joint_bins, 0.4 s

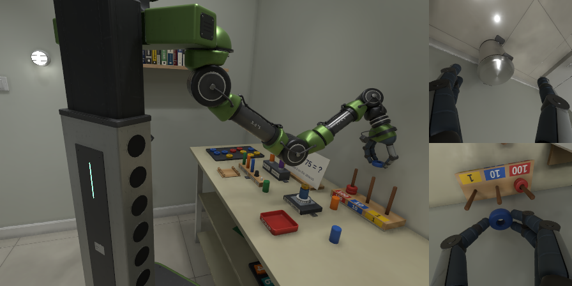R joints 48 50 78 -38 -108 -105, 489 -750 995, 22 -15 -97, 71 70 5, 34, tips 0 -26 145, 12 25 147, -12 24 146. L joints 32 29 52 -46 -109 -47, 442 584 643, -15 26 -95, -95 23 21, 126, tips 0 75 145, 12 -74 147, -12 -74 147. Torso joints 506. Base. Camera -537 -591 1292, 84 46 -30, 49 -87 5

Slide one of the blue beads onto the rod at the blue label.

127 120 128 129 135 134 37 128 128 128 128 128 128 128 128 128 128 128 128 128 128 128 255 128 128 128 128 128 128 128 128 128 128 128 128 128
